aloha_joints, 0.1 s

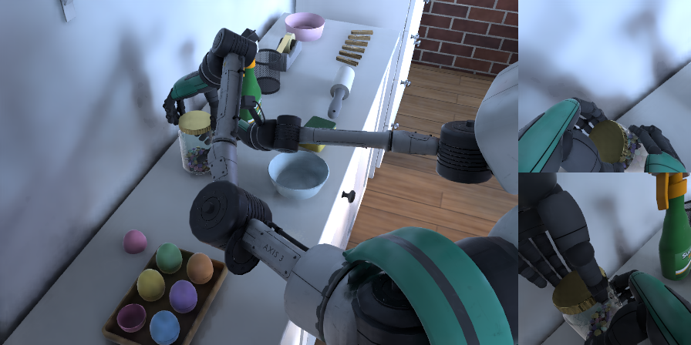R joints 87 -12 -83 40 -150 27 -64, 716 243 854, 23 81 -55, 96 -27 0, 71, tips 15 5 126, 21 92 127, 4 91 125, -12 90 122, -28 91 108. L joints 86 21 -46 63 21 -97 60, 722 245 926, 0 0 -100, -75 -66 0, 64, tips 17 -9 125, 21 -87 125, 4 -89 125, -13 -84 122, -28 -84 109. Torso joints 161. Camera -112 463 1529, 68 -30 -67, -40 -92 0
[1.501, 0.372, -0.795, 1.096, 0.366, -1.689, 1.039, 0.67, 0.017, -0.009, 0.125, 0.021, -0.087, 0.125, 0.004, -0.089, 0.125, -0.013, -0.084, 0.122, -0.028, -0.084, 0.109, 1.513, -0.208, -1.453, 0.696, -2.616, 0.475, -1.123, 0.74, 0.015, 0.005, 0.126, 0.021, 0.092, 0.127, 0.004, 0.091, 0.125, -0.012, 0.090, 0.122, -0.028, 0.091, 0.108, 0.161]

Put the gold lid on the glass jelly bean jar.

[1.439, 0.468, -0.744, 1.213, 0.513, -1.549, 0.737, 0.51, 0.018, -0.050, 0.114, 0.020, -0.063, 0.122, 0.005, -0.075, 0.123, -0.012, -0.078, 0.121, -0.028, -0.084, 0.109, 1.514, -0.209, -1.453, 0.695, -2.612, 0.472, -1.126, 0.59, 0.017, 0.040, 0.123, 0.020, 0.074, 0.127, 0.004, 0.078, 0.123, -0.012, 0.090, 0.122, -0.027, 0.091, 0.108, 0.161]
